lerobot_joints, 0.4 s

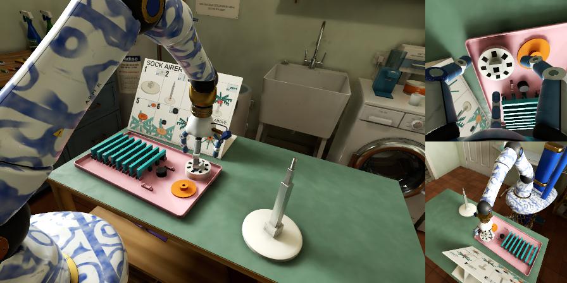R joints -5 39 16 93 -13 50 -134, 543 144 71, 0 0 -100, -94 33 0, 96, tips 0 -56 147, 48 28 147, -48 28 146. Torso joints 521. Camera 128 -316 514, 61 60 -53, 73 -68 8
{"j1.pos": -4.9, "j2.pos": 38.8, "j3.pos": 16.3, "j4.pos": 92.9, "j5.pos": -13.0, "j6.pos": 50.2, "j7.pos": -134.5, "grip.pos": 67, "thumb_x.pos": 0.0, "thumb_y.pos": -56.1, "thumb_z.pos": 146.7, "index_x.pos": 48.4, "index_y.pos": 27.7, "index_z.pos": 146.6, "middle_x.pos": -48.0, "middle_y.pos": 27.9, "middle_z.pos": 146.1, "t1.pos": 521.1}

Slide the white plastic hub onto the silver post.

{"j1.pos": -5.1, "j2.pos": 39.4, "j3.pos": 16.2, "j4.pos": 93.3, "j5.pos": -13.2, "j6.pos": 49.2, "j7.pos": -134.3, "grip.pos": 67, "thumb_x.pos": 0.0, "thumb_y.pos": -55.9, "thumb_z.pos": 146.7, "index_x.pos": 48.6, "index_y.pos": 27.8, "index_z.pos": 146.6, "middle_x.pos": -48.2, "middle_y.pos": 27.9, "middle_z.pos": 146.1, "t1.pos": 521.0}
